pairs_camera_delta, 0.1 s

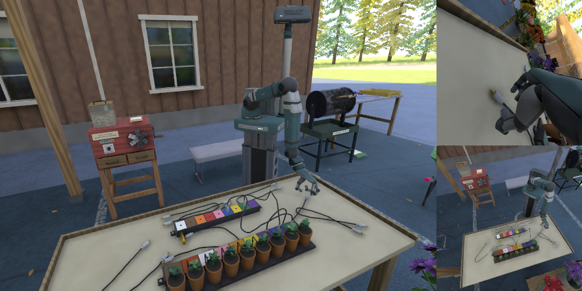R 470 263 1141, -16 98 10, 77 19 -61, 26, tips 16 18 106, 16 75 108, 7 43 74. Base. Camera 712, -5 -93 -37

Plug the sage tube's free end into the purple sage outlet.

position x=+1 y=+3 z=+0 rotation rx=-0.1 ry=-0.6 rz=+0.3 grip=-4 thumb thumb_x=+1 thumb_y=+5 thumb_z=+0 index index_x=+1 index_y=-6 index_z=+0 middle middle_x=+0 middle_y=+0 middle_z=+0 | base forward=+0 left=+0 turn_left=+0.0
